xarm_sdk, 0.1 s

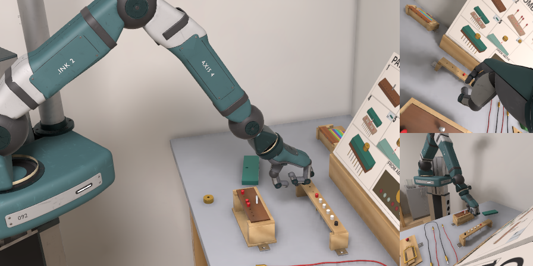R 307 557 90, -9 5 -99, 55 83 -1, 4, tips 17 33 106, 18 61 108, 6 43 74. Base. Camera 1064 -379 837, -67 59 -44, 68 73 -6
arm.set_servo_cartesian([307.5, 557.3, 90.4, -179.6, -5.8, 146.3])
arm.set_gripper_position(36)
arm.move_thumb(17.5, 33.1, 106.0)
arm.move_index(18.1, 61.0, 107.8)
arm.move_middle(6.4, 43.3, 73.7)
base.move(0.0, 0.0, 0.0)

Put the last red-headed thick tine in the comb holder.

arm.set_servo_cartesian([329.8, 596.9, 85.1, -179.9, -2.7, 150.8])
arm.set_gripper_position(39)
arm.move_thumb(17.1, 33.1, 106.0)
arm.move_index(18.1, 60.3, 107.2)
arm.move_middle(6.4, 43.0, 73.4)
base.move(-0.2, 0.0, 0.0)
